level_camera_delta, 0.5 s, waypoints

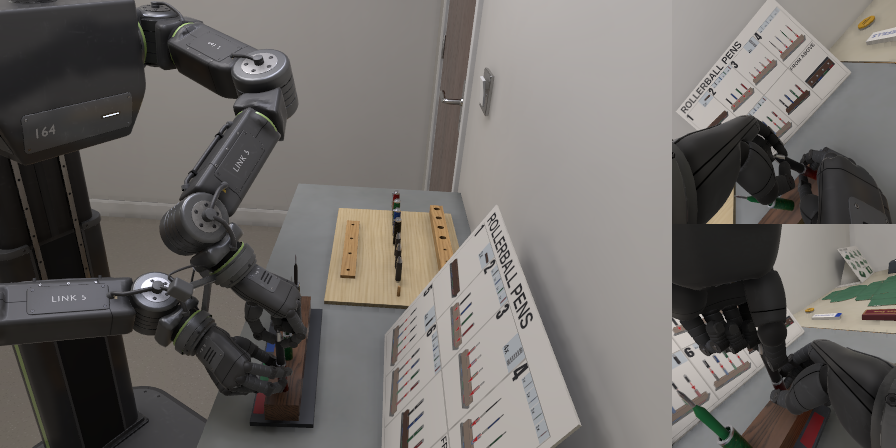R -66 543 590, 80 53 28, 33 0 -94, 7, tips 13 29 104, 20 48 105, 4 50 105, -9 36 47, -18 35 43. L -67 497 591, 7 100 2, -98 7 20, 0, tips 12 -31 90, 16 -50 93, 6 -38 58, -8 -34 53, -17 -34 47. Base. Camera 616, 1 46 89, 100 -2 0

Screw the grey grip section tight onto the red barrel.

R499500500500501501493t501516494i497489496m500492496r500500500l501499501 L499501500499500501505t497504500i505497499m500500500r500500499l500500500 B500500500
